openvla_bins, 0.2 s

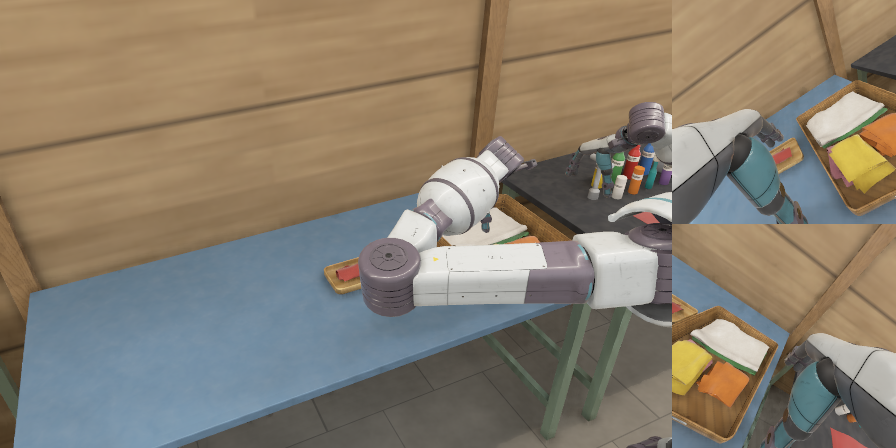R 754 -128 1596, 5 84 55, -38 -49 78, 119, tips 21 -14 151, 30 130 153, 6 130 154. L 367 -30 1469, 5 83 56, 39 50 -77, 119, tips 21 14 151, 30 -130 154, 6 -130 155. Base. Camera 1898, -4 -84 -55

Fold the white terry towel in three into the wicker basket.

128 128 128 128 128 128 255 128 128 128 128 128 128 128 128 128 128 128 128 128 129 130 255 128 128 128 128 128 128 128 128 128 128 128 128
